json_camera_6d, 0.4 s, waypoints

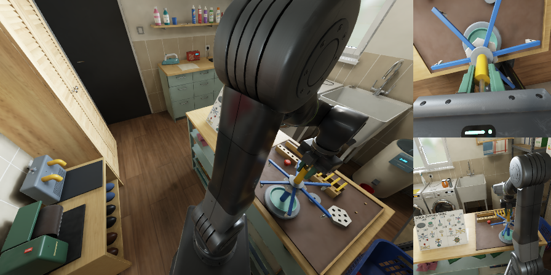R 361 129 529, 0 74 68, 32 64 -70, 23. Base. Camera 712, 0 -74 -68
{"arm": {"position": [0.361, 0.129, 0.529], "rotation": [0.948, -0.217, 0.234, 0.319, 0.640, -0.699], "gripper": 0.023}, "base": [0.000, 0.000, 0.000]}

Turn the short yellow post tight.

{"arm": {"position": [0.360, 0.129, 0.530], "rotation": [0.799, 0.406, -0.443, -0.601, 0.540, -0.590], "gripper": 0.013}, "base": [0.000, 0.000, 0.000]}
